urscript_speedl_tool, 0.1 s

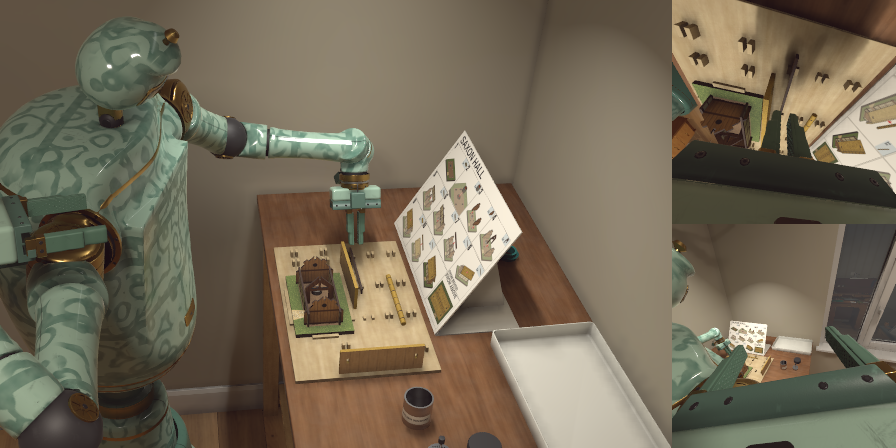R -288 652 931, 90 8 43, 44 -21 -88, 110. L 100 1190 1655, 6 91 -42, 99 0 15, 10. Base. Camera 1276, 3 57 82, 100 -5 0

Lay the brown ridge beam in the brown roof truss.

speedl(in_tool([0.000, 0.000, 0.000, 0.00, 0.00, 0.00]), a=5) # right
rq_move(0) # right
speedl(in_tool([0.051, 0.004, 0.098, 0.00, 0.00, 0.00]), a=5) # left
rq_move(232) # left
set_base([0.000, 0.000, 0.00])
